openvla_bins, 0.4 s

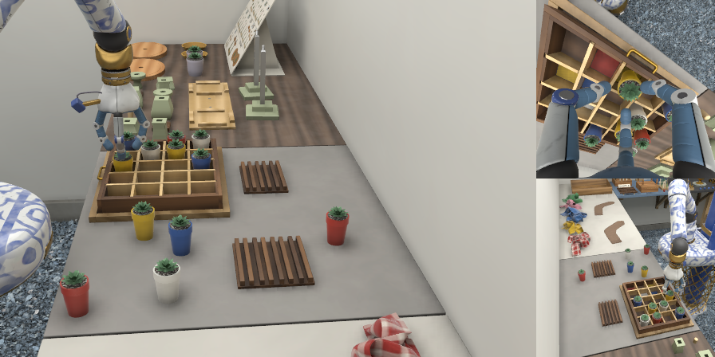R -319 -69 1366, -2 90 44, -15 -44 89, 49, tips 0 -32 146, 28 16 146, -28 16 146. Base. Camera 639, 2 -90 -44

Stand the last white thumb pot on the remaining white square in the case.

155 148 57 128 128 128 89 128 128 128 129 128 129 128 128 128 128 128 128
